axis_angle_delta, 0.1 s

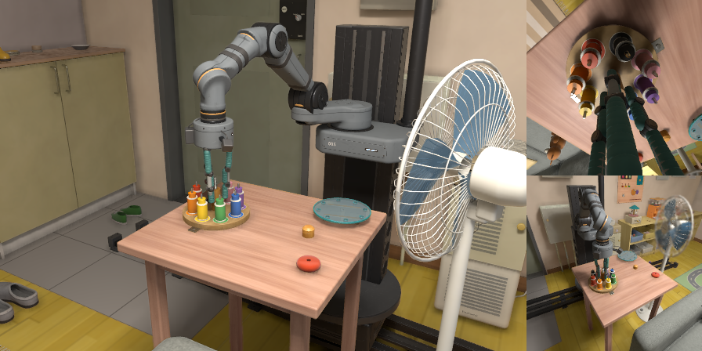R 610 -170 62, 0 0 -100, -99 -15 0, 33. Base. Camera 1534 492 550, -81 -46 -36, -49 87 0

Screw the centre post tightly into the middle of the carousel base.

rotation: 0.02 0.01 1.00 27.0
